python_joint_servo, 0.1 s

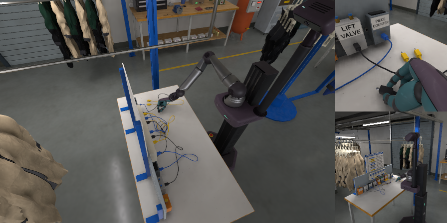R joints 84 81 48 102 0 -20 -19, 526 -287 23, 49 38 -79, 61 -79 0, 4, tips 15 32 124, 16 58 125, 7 44 65, -10 42 57, -22 41 52. Torso joints 763. Base. Camera 792 602 1087, -23 -61 -76, -94 34 1
arm.servo_j([1.472, 1.415, 0.844, 1.780, 0.004, -0.355, -0.330])
arm.gripper.move(0.004)
arm.move_thumb(0.015, 0.032, 0.124)
arm.move_index(0.016, 0.058, 0.125)
arm.move_middle(0.007, 0.044, 0.065)
arm.move_ring(-0.010, 0.042, 0.057)
arm.move_little(-0.022, 0.041, 0.052)
torso.move(0.763)
base.move(0.000, 0.000, 0.000)

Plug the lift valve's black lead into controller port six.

arm.servo_j([1.471, 1.379, 0.847, 1.796, 0.024, -0.347, -0.322])
arm.gripper.move(0.000)
arm.move_thumb(0.017, 0.046, 0.119)
arm.move_index(0.018, 0.043, 0.120)
arm.move_middle(0.007, 0.045, 0.064)
arm.move_ring(-0.010, 0.042, 0.056)
arm.move_little(-0.021, 0.042, 0.051)
